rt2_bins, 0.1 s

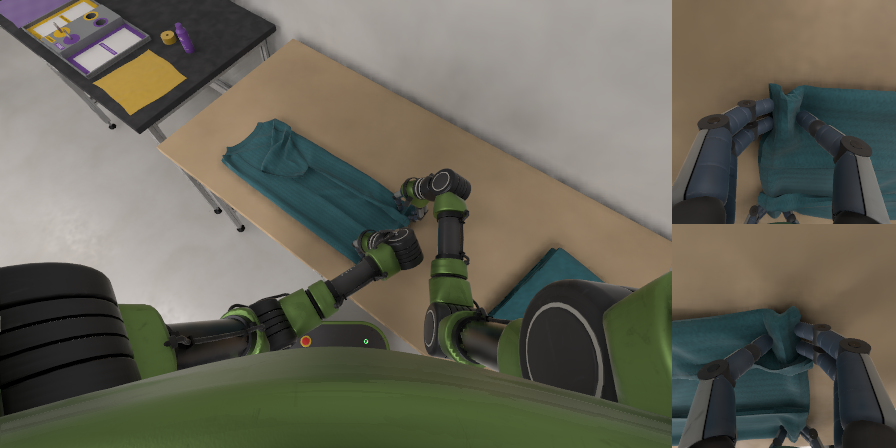R 518 -228 19, 0 0 -100, -64 -77 0, 24, tips 0 -21 145, 12 20 146, -12 21 146. L 359 -97 19, 0 0 -100, 64 77 1, 23, tips 0 22 145, 12 -19 146, -12 -18 146. Base. Head 0 66. Camera 90 0 880, 41 0 -91, 0 -100 0

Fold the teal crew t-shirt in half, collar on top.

0 128 128 128 128 128 128 220 128 129 129 128 127 129 128 128 128 129 128 128 128 128 128 222 128 127 128 128 129 128 128 129 128 128 128 128 128 128
